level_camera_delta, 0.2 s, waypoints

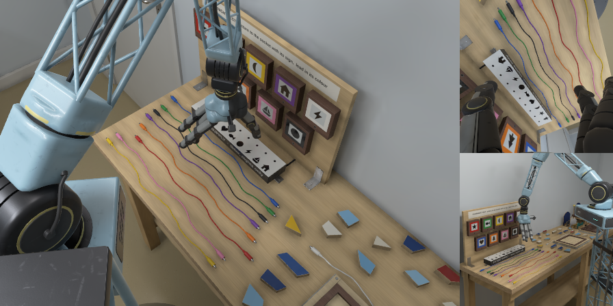R -11 966 790, -1 100 0, -99 -1 -12, 152, tips 0 -91 176, 30 125 157, 0 89 178, -30 125 157. Base. Camera 1156, 0 80 60, 100 0 0

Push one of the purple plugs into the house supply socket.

R472505526504493503486t500510500i500500500m500490500r500500500 B500500500
